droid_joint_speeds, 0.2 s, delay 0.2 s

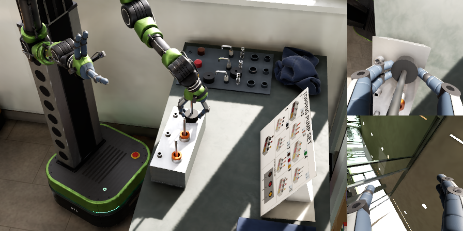R joints 21 -18 142 3 -30 -3, 491 -375 628, 68 -24 69, -65 24 72, 126, tips 0 -75 146, 12 74 147, -12 74 147. L joints -26 25 64 -26 -68 -126, 599 0 132, -12 -5 -99, 92 38 -13, 46, tips 0 32 145, 12 -31 146, -12 -31 147. Torso joints 791. Base. Camera 1338 -1191 1551, -40 58 -71, 84 55 -3

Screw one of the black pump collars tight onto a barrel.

[-0.02, 0.00, 0.01, -0.03, 0.00, 0.03, 0.00, 0.000, 0.000, 0.000, 0.000, 0.000, 0.000, 0.000, 0.000, 0.000, 0.08, -0.04, 0.05, 0.60, 0.21, -1.16, 0.76, 0.000, 0.000, 0.000, 0.000, 0.008, 0.001, 0.000, 0.005, 0.000, 0.000, 0.000, 0.000, 0.00]
